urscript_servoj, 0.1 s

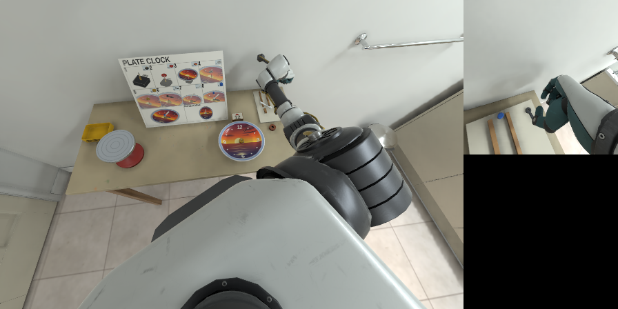R joints 21 37 64 -4 -68 71, 463 -640 907, 8 -9 -99, 22 -97 10, 8, tips 18 30 106, 18 64 106, 6 43 74, -10 40 66, -22 39 59. Torso joints 424. Base. Head -35 65. Camera 43 -41 1505, 34 -24 -91, -57 -82 0
servoj([0.3675, 0.6428, 1.1192, -0.0780, -1.1921, 1.2321])
rq_move(234)
set_thumb([0.018, 0.030, 0.106])
set_index([0.018, 0.064, 0.106])
set_middle([0.006, 0.043, 0.074])
set_ring([-0.010, 0.040, 0.066])
set_little([-0.022, 0.039, 0.059])
set_torso([0.424])
set_base([0.000, 0.000, 0.0000])
set_head([-0.6104, 1.1329])

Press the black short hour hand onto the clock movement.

servoj([0.4709, 0.6122, 0.9604, -0.0606, -1.1947, 1.1616])
rq_move(222)
set_thumb([0.017, 0.028, 0.106])
set_index([0.018, 0.067, 0.107])
set_middle([0.006, 0.043, 0.075])
set_little([-0.021, 0.039, 0.060])
set_base([0.000, 0.000, 0.0003])
set_head([-0.6075, 1.1314])
